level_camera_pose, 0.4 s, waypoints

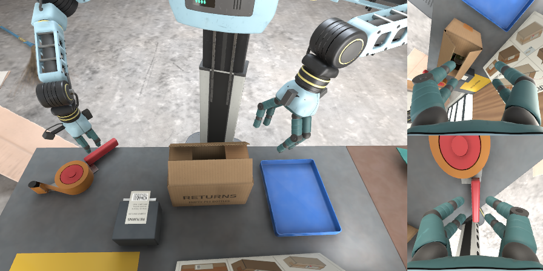R -392 631 456, 0 100 0, -74 0 67, 36, tips 19 -26 131, 19 26 131, -19 26 131, -19 -26 131. L 172 418 332, -29 94 -18, 51 0 -86, 67, tips 19 41 131, 19 -41 131, -19 -42 131, -19 42 131. Base. Camera 739, 1 79 61, 100 -1 0
R402658364500600500426500567036t500500500i500500500m500500500r500500500 L543604333471594482551500414067t500500500i500500500m500500500r500500500 B500500500

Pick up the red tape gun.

R402677363500600500425500566036 L543605333m500501500
